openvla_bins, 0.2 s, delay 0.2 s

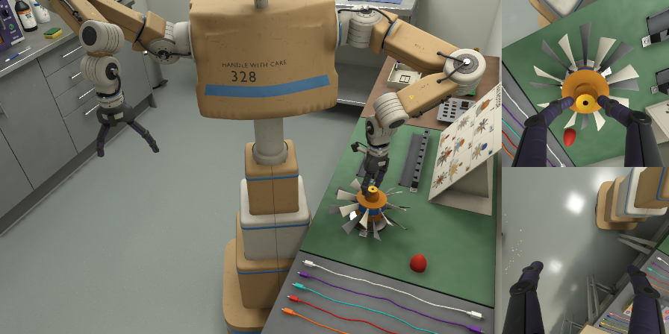R -328 -45 1109, 8 77 63, 100 -8 -3, 126, tips 0 -74 146, 0 74 147. L 375 67 1280, 8 77 63, 70 -50 51, 35, tips 0 26 146, 0 -26 147. Base. Camera 1809, -8 -77 -63

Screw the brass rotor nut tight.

128 128 128 128 128 128 255 128 128 128 128 128 128 128 128 127 124 83 91 59 128 125 129 128 132 128 128 128 128
